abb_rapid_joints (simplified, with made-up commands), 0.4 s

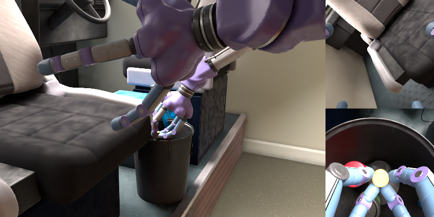R joints 30 3 26 33 -33 107, 689 -254 245, 47 15 -87, -38 -86 -35, 21, tips 0 -26 179, 25 7 179, 1 14 174, -13 -1 173. L joints -26 49 112 20 -8 117, 587 387 630, 93 -23 -29, -25 -97 -2, 195, tips 0 110 179, 110 0 179, 0 -110 179, -110 0 179. Camera 340 872 713, 27 -91 -30, -96 -29 1
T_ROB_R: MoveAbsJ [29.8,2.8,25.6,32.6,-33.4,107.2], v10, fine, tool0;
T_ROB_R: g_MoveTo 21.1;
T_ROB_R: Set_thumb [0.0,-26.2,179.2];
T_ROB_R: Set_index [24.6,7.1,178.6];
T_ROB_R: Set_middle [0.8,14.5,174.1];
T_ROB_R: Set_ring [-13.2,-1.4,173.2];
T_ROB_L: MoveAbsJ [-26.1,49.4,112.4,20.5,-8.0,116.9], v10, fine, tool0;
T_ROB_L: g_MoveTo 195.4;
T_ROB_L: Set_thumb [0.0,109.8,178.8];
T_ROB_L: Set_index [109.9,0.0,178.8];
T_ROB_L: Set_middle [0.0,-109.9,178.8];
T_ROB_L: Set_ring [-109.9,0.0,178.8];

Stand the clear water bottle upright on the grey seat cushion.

T_ROB_R: MoveAbsJ [29.3,2.4,25.8,34.2,-28.6,104.8], v40, fine, tool0;
T_ROB_R: g_MoveTo 6.7;
T_ROB_R: Set_thumb [0.0,-12.3,172.2];
T_ROB_R: Set_index [10.7,-4.4,171.6];
T_ROB_R: Set_middle [0.4,13.0,173.1];
T_ROB_R: Set_ring [-13.0,-2.1,173.5];
T_ROB_L: MoveAbsJ [-26.2,49.4,112.4,20.3,-8.0,117.1], v10, fine, tool0;
